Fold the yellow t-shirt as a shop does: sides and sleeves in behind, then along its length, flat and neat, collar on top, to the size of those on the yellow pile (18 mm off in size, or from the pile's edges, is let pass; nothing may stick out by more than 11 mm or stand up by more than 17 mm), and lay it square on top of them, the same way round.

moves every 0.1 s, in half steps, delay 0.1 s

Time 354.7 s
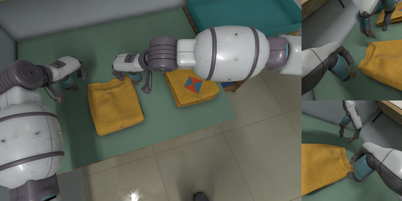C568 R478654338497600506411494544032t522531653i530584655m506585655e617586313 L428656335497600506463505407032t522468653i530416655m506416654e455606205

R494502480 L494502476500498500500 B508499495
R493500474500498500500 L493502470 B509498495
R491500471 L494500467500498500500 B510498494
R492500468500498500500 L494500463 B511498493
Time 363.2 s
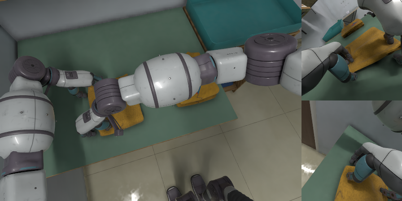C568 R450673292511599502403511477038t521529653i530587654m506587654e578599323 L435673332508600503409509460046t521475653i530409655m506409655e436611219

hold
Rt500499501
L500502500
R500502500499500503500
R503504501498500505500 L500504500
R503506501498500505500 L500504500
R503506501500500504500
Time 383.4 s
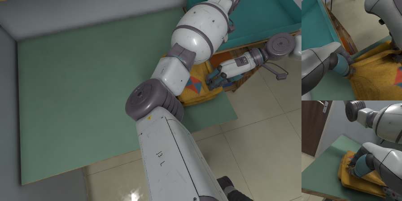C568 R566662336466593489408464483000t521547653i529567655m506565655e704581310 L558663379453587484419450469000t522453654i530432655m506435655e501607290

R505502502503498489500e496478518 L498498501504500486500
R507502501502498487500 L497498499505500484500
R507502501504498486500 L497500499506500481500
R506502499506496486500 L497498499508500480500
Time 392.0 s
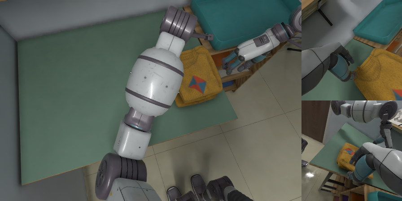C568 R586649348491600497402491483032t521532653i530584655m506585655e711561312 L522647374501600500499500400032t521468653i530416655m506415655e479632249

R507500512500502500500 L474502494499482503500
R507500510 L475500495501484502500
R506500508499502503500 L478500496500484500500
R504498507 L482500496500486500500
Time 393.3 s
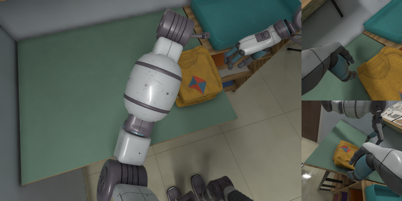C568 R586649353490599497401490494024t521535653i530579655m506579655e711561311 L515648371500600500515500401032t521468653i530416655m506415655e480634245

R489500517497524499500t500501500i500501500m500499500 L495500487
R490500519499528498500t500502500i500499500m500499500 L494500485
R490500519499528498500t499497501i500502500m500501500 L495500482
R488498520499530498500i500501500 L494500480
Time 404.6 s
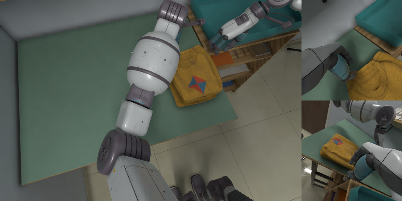C568 R577653375493600498404493475025t522535653i530581654m506580654e693574323 L524663385512598482510481402032t521468653i530416655m506415655e481624263

hold
Rt500503500i500498500m500497500 L499494498500504500500t500498501i500504500m500504500
Ri500499500m500499500 L498490496502508499500t500496501i500506500m500506500
Rt501510498i500495499m500497499 L497486495504510500500t500496500m500506500
Rt500501500i500499500m500499500 L498486492504512500500t500498499i500502499m500501499
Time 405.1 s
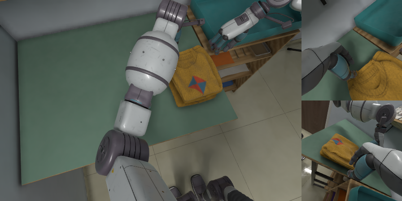C568 R577653375493600498403493475019t522539653i530579654m506579654e693574323 L524661385511598483505483402024t521465654i530421655m506421655e479624262

Rt500503499i500498500 L500484491504512500500t500494499i500504499m500502499
R497502499t500507498i500495499m500497499 L497484490506514499500t500499500i500501500m500501500
Rt499497500i500501500m500501500 L496488488505516497500m500501500
Rt500501500i500499500m500499500 L495490487505518497500t500495498i500504499m500503499
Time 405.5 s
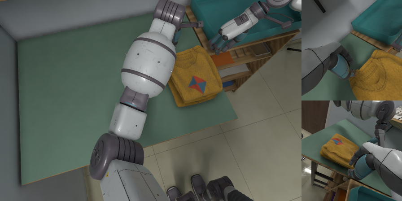C568 R577653375493600498403493475011t522544651i530575653m506576653e693574324 L523658383510599486496487401019t522462653i530423654m506422654e477624261

R497500499t499494502i500503501m500501501 L494490485508524498500t500499500i500499500m501500500
Re500494504 L492492481508530498500m500499500
R496500497 L492494477508532498500m500499501
R495500498 L490492473508534498500
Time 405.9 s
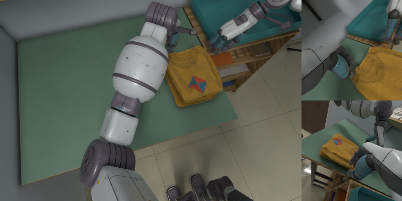C568 R576653374493600498403493475018t521539653i530578654m506577654e692574324 L522656379508599491474493404018t521461653i530422654m506422654e469623256

R492500498 L489492472508534498500
R488502495500498500500 L489494472508534498500
R484504491498498501500 L491496471507536496500
R479502491499498503500 L491496471509536495500
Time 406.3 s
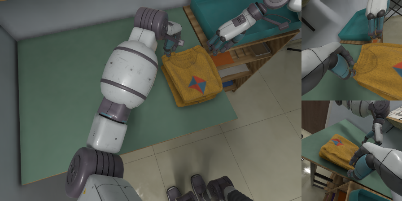C568 R574653373493600498404493474019t521538653i530578654m506577654e691575325 L520654373507600495449499414019t521461653i530422654m506422655e462622251

R476502490 L492498472510536497500
R476504490500498500500 L496500475508534498500
R476504490500498500500 L499500478504530500500
R479504491 L500502479503526501500
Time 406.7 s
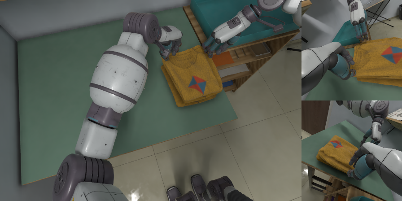C568 R569654371492600497404492473019t521538653i530578654m506577654e689576326 L519654368507600500431505428019t521461653i530422654m506422655e458620248

R483504493501498502500 L501504481502524499500
R486504494 L500506482502524499500
R488506495 L500508482503522501500
R488506495 L500508484503522501500
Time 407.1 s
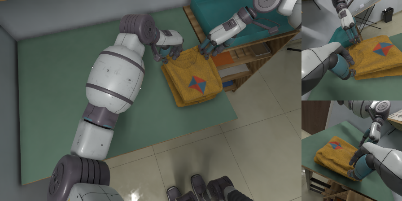C568 R565655370492600498404491472019t521538653i530578654m506577654e686578327 L519655363507600501417506444019t521461653i530422654m506422655e456619247

R491508496 L500510484502520499500
R491508496 L502508487502518499500
R494510497 L502508487503518501500
R494508497e493498504 L503508489503516501500
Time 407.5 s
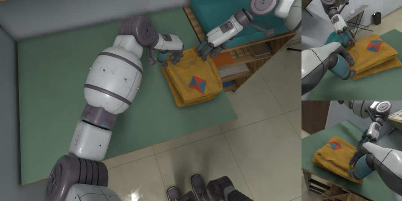C568 R563657369492600498404491472019t521538653i530578654m506577654e685579327 L519657360507600502410507457019t521461653i530422654m506422655e455618247

R495506498 L503508489500514500500
R496504500 L502508492500512500500
R499506498 L502506495500508500500
hold
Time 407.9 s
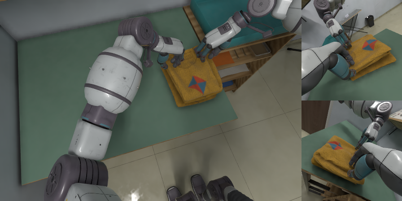C568 R562658369492600498404491472019t521538653i530578654m506577654e684579327 L520659358507600502407507465019t521461653i530422654m506422655e455618247

R500500500
hold
hold
hold
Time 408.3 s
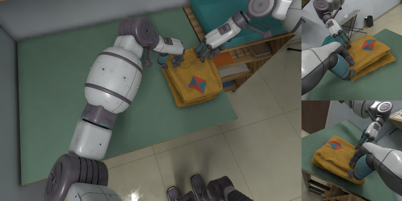C568 R562658369492600498404491472019t521538653i530578654m506577654e684579327 L520658358507600502407507465019t521461653i530422654m506422655e455618247

R501502502 L500502500
R500506500 L500506500
R500508500 L500510500
R500510500 L500512500
R501510502 L500512500
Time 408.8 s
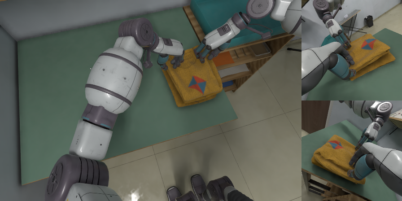C568 R562659369492600498404491472019t521538653i530578654m506577654e684579327 L520660358507600502407507465019t521461653i530422654m506422655e455618247

R500510500 L500512500
R500508500 L501508502
R500506500 L501506502
R500504500 L500504500
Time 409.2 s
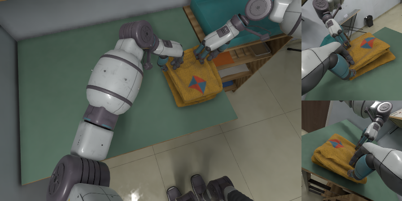C568 R562661369492600498404491472019t521538653i530578654m506577654e683580327 L520662358507600502406507465019t521461653i530422654m506423655e456619247

hold
hold
hold
Rt500504500i500497500m500497500 L500502500499500503500t500497500i500503500m500504500
Rt500506500i500496500m500495500 L501502502498500505500t500495500i500504500m500505500
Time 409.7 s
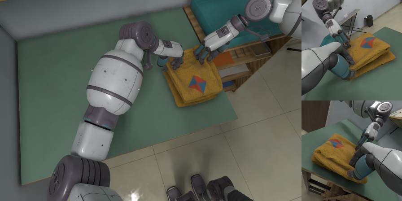C568 R562662369492600498404491472018t521539653i530577654m506577654e683581327 L520663358506600502406506465017t521461653i530423654m506423655e456619247

Ri500496500 L501502502498500508500i500505500m500506500
Rt500505500i500495500m500495500 L503502501t500496500i500505500m500506500
R497502499t500505500i500495500m500495500 L503502501499500503500t500496500i500505500m500506500
Rt500505500i500495500m500495500 Lt500496500i500505500m500506499
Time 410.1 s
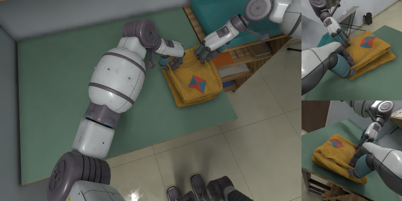C568 R562662369492600498404491472005t521545653i530572655m506571655e683581327 L520663359502600501406503465006t522456653i530428655m506430655e456618248

R497500499t500505500i500494500m500495500 L500502500t500496500i500506500m500506499
Rt500505500i500494500m500494500 L502502499t500496500i500506499m500506499
R497500499t500506499i500493499m500494499 L503502501t500495500i500507499m500506500
Rt500509499i500492499m500493499 L503502501t500494500i500507499m500506500
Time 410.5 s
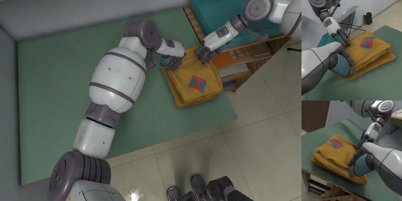C568 R562662368492600498404491472000t521547654i530568656m506567656e683581327 L521663359502600501406502465000t522454654i530432655m506435655e456618248

R497502499t501510497i500494498m500496498 L503502501t500498499i500507499
R497502499t502521493i499487495m500493496 Lt500491497i500507498m501505498
R497502499t503531488i499481492m501489494 L503502501t502479493i499513495m501508496
Rt503532487i499479491 Lt503470489i499518492m501510494
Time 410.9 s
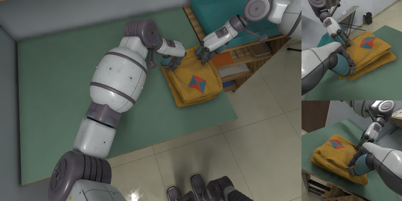C568 R561662368492600498404491472000t521548655i530567656m505565655e683581327 L521663359502600501406502465000t521454654i530435656m506438656e457618249

R498500501i498479491 Lt503468488i499520491m501510494
hold
Ri494483493 Li494518492
Ri497481492 L501502502i490514494
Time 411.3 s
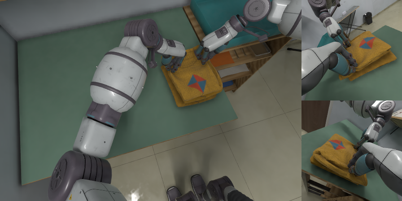C568 R561662368492600498404491472000t519550654i531565655m506564655e683581327 L521663359502600501406502465000t522451654i538439654m506439655e457618249

hold
Li496518492
hold
hold
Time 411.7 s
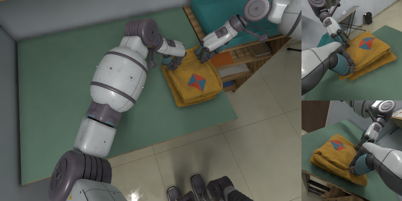C568 R561662368492600498404491472000t519550654i525567656m506564655e683581327 L521663359502600501406502465000t521450654i533436655m506438655e457618249

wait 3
R500498500 L502500499
R500496500 L502498499
R499494503 L501494502
R499492503 L501492502
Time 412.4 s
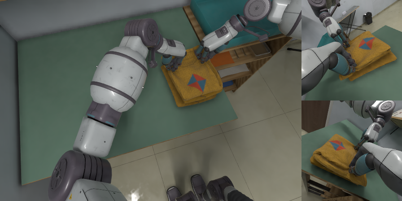C568 R561661368492600498404491472000t519550654i525567656m506564655e683581327 L522662359502600501406502465000t522450654i534437655m506438655e457618249

R502490504 L501490502
R501490502 L501490502
R501492502 L499490503
R501494502 L498494501
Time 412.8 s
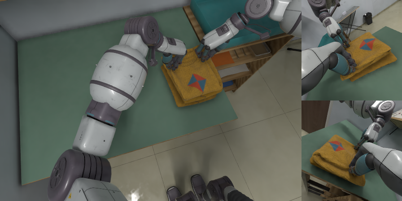C568 R561659369492600498404491472000t519550654i525567656m506564655e683580328 L522660359502600501406502465000t522450654i534437655m506438655e457617250

L500496500
hold
hold
hold
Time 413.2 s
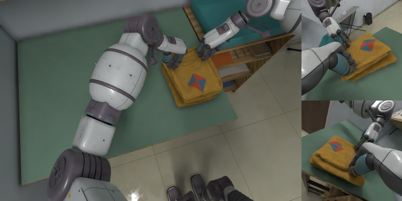C568 R561658369492600498404491472000t519550654i525567656m506564655e683580328 L522659359502600501406502465000t522450654i534437655m506438655e456617250

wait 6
R501500502 L499500503
R502500504 L500500504
R503500505 L500500504
R504500507 L501500506
R504500507 L501500506
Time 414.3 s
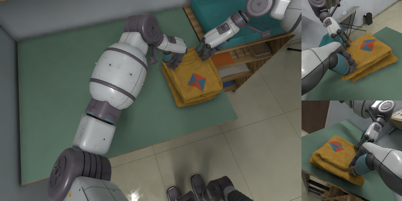C568 R561658370492600498404491472000t519550654i525567656m506564655e683580328 L522659360502600501406502465000t522450654i534437655m506438655e457617251

R501500506 L501500506
R501500506 L500500504
L500500504
R502500504
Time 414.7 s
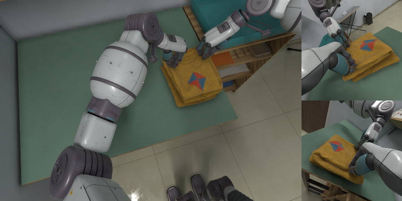C568 R562658371492600498404491472000t519550654i525567656m506564655e683580328 L522659362502600501406502465000t522450654i534437655m506438655e457617252

hold
R500500500
hold
hold
hold
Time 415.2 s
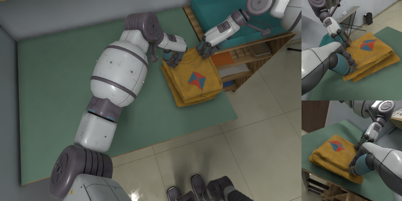C568 R562658371492600498404491472000t519550654i525567656m506564655e683580328 L522659362502600501406502465000t522450654i534437655m506438655e458617252

hold
R502500504 L501500502
R503500505 L500500504
R504502507 L498502505
R504502507 L498502505
R503502505 L498504505
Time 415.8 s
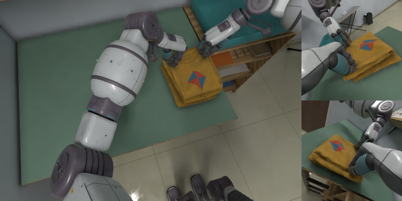C568 R563658373492600498404491472000t519550654i525567656m506564655e683580328 L522659363502600501406502465000t522450654i534437655m506438655e458617253

R503502505 L498504505
R503506505 L497506504
R500508504 L499506503
R500506504 L499506503
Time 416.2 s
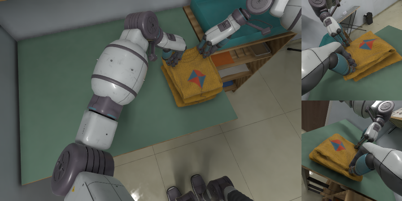C568 R563659374492600498404491472000t519550654i525567656m506564655e682580328 L522661364502600501406502465000t522450654i534437655m506438655e459617253

R502506504
L500502500
L500502500
hold
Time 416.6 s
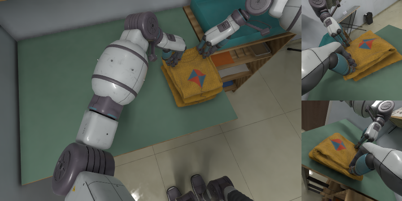C568 R563660374492600498404491472000t519550654i525567656m506564655e682581328 L521661364502600501406502465000t522450654i534437655m506438655e459617253

hold
R500500500
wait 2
L498500501
hold
R501500497 L496500502
L495500503
R501502497 L495500503
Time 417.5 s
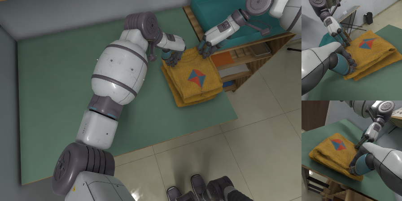C568 R563660374492600498404491472000t519550654i525567656m506564655e682581328 L521661364502600501406502465000t522450654i534437655m506438655e459617253

R501502497 L495500503
L495500503
R499500498
Re500494504
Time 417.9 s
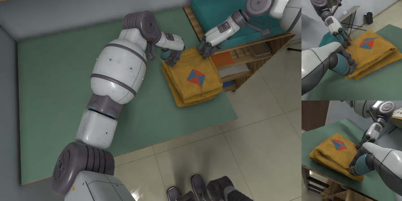C568 R563660373492600498404491472000t519550654i525567656m506564655e682581327 L520661365502600501406502465000t522450654i534436655m506438655e459616254

hold
hold
L498500501
hold
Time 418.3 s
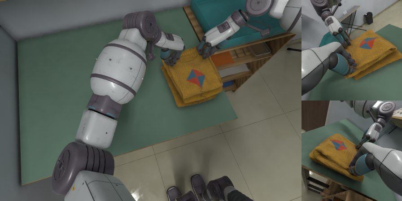C568 R563660373492600498404491472000t519550654i525567656m506564655e682580328 L520661365502600501406502465000t522450654i534436655m506438655e458617254

R502502499
hold
Rt505529488 Lt503473489i494517492
Rt504518493i503487495m500497497 L497500499t502483493i495509495m500502497
R503500501t503500498i503505500m500508499 Lt501501498i498492501m499490500
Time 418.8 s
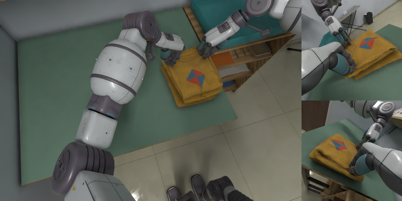C568 R563660373492600498404491472000t519550654i526567656m506564655e683580328 L520661365502600501406502465000t520450654i530435655m506438655e459617254

R504502503t502488499i503511499m500515500 L497502499t502513500i501487501m500488500
R504502503t501486500i502512499m500514501 L497502499t501515501i500484501m500486500
R503500501t500487500i502511499m500510500 L497500499t500513501i500489499m500489500
R505500502t500495500i501504500m500503500 L495500498t500505500i500497498m500494500
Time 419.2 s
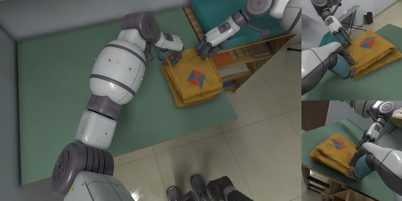C568 R564661373492600498404491472018t521539653i529577655m506579655e683580328 L519661365502600501406502465019t521461653i530421656m506424654e458617253

L495500498t500501500i500502499m500498500
R505500502m500499500 L496500497
Ri500499500 L496500497m500501500
R505500502 L495500498t500499500
